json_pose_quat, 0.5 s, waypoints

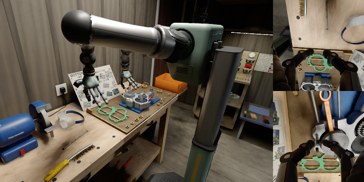R 579 -76 135, -9 2 -100, -97 -22 8, 18, tips 0 -19 145, 23 103 129, 0 17 146, -23 103 129. L 451 367 231, 0 0 -100, 100 -1 0, 21, tips 0 20 145, 23 -101 131, 0 -18 146, -23 -102 129. Base. Camera -198 833 632, 54 -74 -40, -80 -60 4
{"right": {"position": [0.579, -0.076, 0.135], "rotation": [0.020, 0.779, -0.625, -0.042], "gripper": 0.018, "thumb": [0.000, -0.019, 0.145], "index": [0.023, 0.103, 0.129], "middle": [0.000, 0.017, 0.146], "ring": [-0.023, 0.103, 0.129]}, "left": {"position": [0.451, 0.367, 0.231], "rotation": [0.001, -0.710, -0.704, 0.001], "gripper": 0.021, "thumb": [0.000, 0.020, 0.145], "index": [0.023, -0.101, 0.131], "middle": [0.000, -0.018, 0.146], "ring": [-0.023, -0.102, 0.129]}, "base": [0.000, 0.000, 0.000]}

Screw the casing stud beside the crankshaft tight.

{"right": {"position": [0.580, -0.077, 0.136], "rotation": [-0.003, 0.989, -0.138, -0.046], "thumb": [0.000, -0.020, 0.145], "ring": [-0.023, 0.102, 0.129]}, "left": {"position": [0.452, 0.366, 0.231], "index": [0.023, -0.103, 0.128], "ring": [-0.023, -0.102, 0.130]}}
